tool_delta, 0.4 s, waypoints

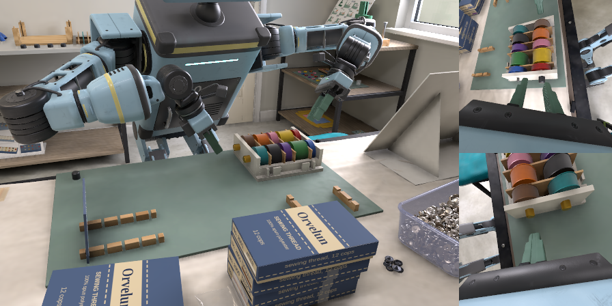R -23 405 863, 47 87 17, 35 0 -94, 0. L 243 347 962, -51 75 -42, -15 41 90, 32. Base. Camera 454, 1 44 90, 100 -2 0

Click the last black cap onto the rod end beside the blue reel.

R500500500 L500500500500500500500 B500500482
